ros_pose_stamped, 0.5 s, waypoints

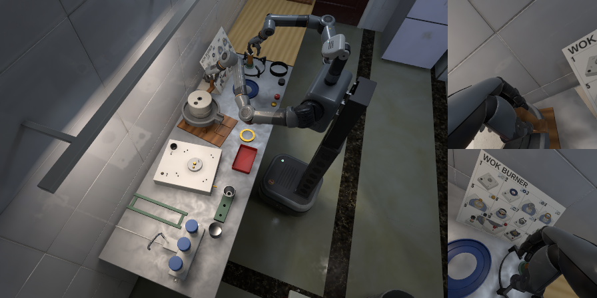R 604 -300 1073, -15 2 -99, 98 -10 -15, 35, tips 17 21 123, 26 73 125, 6 73 125, -13 40 67. L 710 89 1093, 3 1 -100, -90 -43 -3, 20, tips 17 -27 124, 25 -64 125, 6 -64 124, -14 -43 56. Base. Camera 2 1141 2293, 27 -46 -85, -86 -51 0
right_pose: {position: {x: 0.6040, y: -0.2999, z: 1.0731}, orientation: {x: -0.740, y: -0.669, z: 0.052, w: 0.057}}
right_gripper: {position: 0.0355}
right_thumb: {thumb_x: 0.0171, thumb_y: 0.0207, thumb_z: 0.1235}
right_index: {index_x: 0.0259, index_y: 0.0726, index_z: 0.1250}
right_middle: {middle_x: 0.0056, middle_y: 0.0726, middle_z: 0.1246}
right_ring: {ring_x: -0.0131, ring_y: 0.0402, ring_z: 0.0666}
left_pose: {position: {x: 0.7100, y: 0.0888, z: 1.0926}, orientation: {x: -0.845, y: 0.535, z: -0.010, w: 0.009}}
left_gripper: {position: 0.0201}
left_thumb: {thumb_x: 0.0170, thumb_y: -0.0270, thumb_z: 0.1240}
left_index: {index_x: 0.0250, index_y: -0.0637, index_z: 0.1251}
left_middle: {middle_x: 0.0056, middle_y: -0.0636, middle_z: 0.1242}
left_ring: {ring_x: -0.0136, ring_y: -0.0429, ring_z: 0.0561}
base: {forward: 0.0000, left: 0.0000, turn_left: 0.000}

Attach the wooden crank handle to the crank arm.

right_pose: {position: {x: 0.6046, y: -0.2997, z: 1.0728}, orientation: {x: -0.740, y: -0.668, z: 0.052, w: 0.058}}
right_gripper: {position: 0.0357}
right_thumb: {thumb_x: 0.0163, thumb_y: 0.0207, thumb_z: 0.1235}
right_index: {index_x: 0.0255, index_y: 0.0725, index_z: 0.1250}
right_ring: {ring_x: -0.0132, ring_y: 0.0405, ring_z: 0.0659}
left_pose: {position: {x: 0.7129, y: 0.0892, z: 1.0920}, orientation: {x: -0.845, y: 0.535, z: -0.009, w: 0.009}}
left_gripper: {position: 0.0053}
left_thumb: {thumb_x: 0.0182, thumb_y: -0.0330, thumb_z: 0.1230}
left_index: {index_x: 0.0250, index_y: -0.0596, index_z: 0.1241}
left_middle: {middle_x: 0.0056, middle_y: -0.0615, middle_z: 0.1242}
left_ring: {ring_x: -0.0134, ring_y: -0.0424, ring_z: 0.0564}
